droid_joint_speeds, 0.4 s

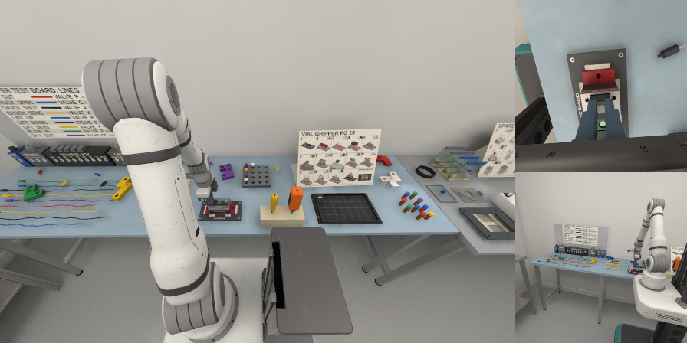R joints 79 22 131 0 27 -78, 135 -378 94, 0 0 -100, 0 -100 0, 9. Torso joints 525. Base. Head -90 46. Camera -77 69 738, 0 -70 -72, -100 0 0

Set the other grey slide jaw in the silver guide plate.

[0.00, 0.02, 0.00, 0.00, -0.02, 0.00, 1.00, 0.000, 0.000, 0.000, 0.000, 0.00, 0.00]
